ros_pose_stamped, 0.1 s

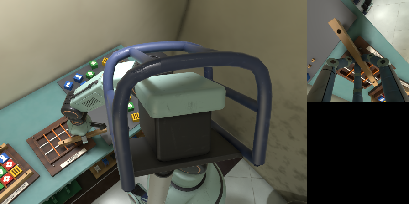R 338 229 92, 1 -1 -100, -22 98 -1, 14, tips 0 -13 145, 16 9 147, -11 6 145. Base. Camera -106 386 1132, 32 -41 -85, -64 -76 12
pose: {position: {x: 0.3376, y: 0.2293, z: 0.0925}, orientation: {x: -0.109, y: 0.994, z: -0.004, w: 0.003}}
gripper: {position: 0.0136}
thumb: {thumb_x: 0.0000, thumb_y: -0.0132, thumb_z: 0.1449}
index: {index_x: 0.0162, index_y: 0.0089, index_z: 0.1469}
middle: {middle_x: -0.0112, middle_y: 0.0059, middle_z: 0.1446}
base: {forward: 0.0000, left: 0.0000, turn_left: 0.000}

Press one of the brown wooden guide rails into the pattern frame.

pose: {position: {x: 0.3274, y: 0.2832, z: 0.0873}, orientation: {x: -0.228, y: 0.974, z: 0.000, w: 0.004}}
gripper: {position: 0.0000}
thumb: {thumb_x: 0.0000, thumb_y: -0.0083, thumb_z: 0.1425}
index: {index_x: 0.0040, index_y: 0.0002, index_z: 0.1401}
middle: {middle_x: -0.0054, middle_y: 0.0057, middle_z: 0.1421}
base: {forward: -0.0001, left: 0.0002, turn_left: 0.000}
